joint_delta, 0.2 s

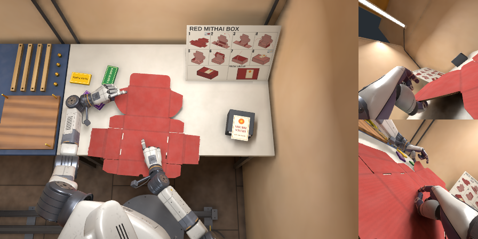R joints 8 14 -65 102 -20 -42 40, 380 123 785, 29 24 -93, 71 60 37, 0, tips 33 78 94, 29 111 121, 5 40 64, -10 37 58, -22 38 54. L joints 13 25 18 55 119 -80 -112, 562 352 872, 63 -60 -48, -25 43 -87, 34, tips 15 -13 124, 15 -80 125, 6 -44 75, -10 -40 66, -22 -39 60. Torso joints 761. Base. Camera 201 -121 2188, 27 12 -96, 43 -90 0

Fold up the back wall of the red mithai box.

R509494493484516482490500t500498502i501489504m500500500r500500500l500500500 L509481488503489507487498t501497500i500500500m500500500r500500500l501501499 B500500500
